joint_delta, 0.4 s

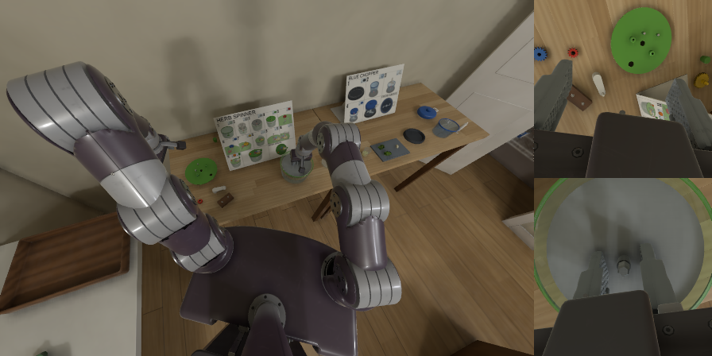R joints -17 60 12 73 -1 19 0, 577 -33 105, 25 7 -97, 30 -95 1, 34. L joints 47 10 15 117 0 19 50, 332 475 318, 23 24 -94, 96 8 25, 94. Torso joints 891. Base. Camera 9 15 871, 50 10 -86, 20 -98 0

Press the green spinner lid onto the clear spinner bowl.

R499472499517499512502500 L492513500487500502445500 B500500500
